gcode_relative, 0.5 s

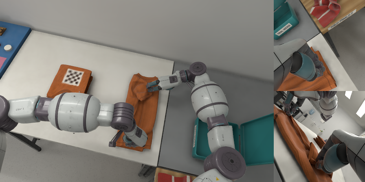R 813 -360 42, 14 58 -80, -33 79 52, 0, tips 19 48 154, 26 63 155, 6 63 154. L 537 -236 38, 8 32 -94, 23 91 33, 0, tips 20 -52 153, 32 -59 154, 6 -62 156. Base. Camera 295 -201 986, 47 -8 -88, -3 -100 7

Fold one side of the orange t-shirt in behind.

T1 G91 G1 X-0.8 Y-2.3 Z-2.7 A0.1 B-1.1 C0.8 S0.0
T2 G91 G1 X-0.5 Y-1.9 Z-0.5
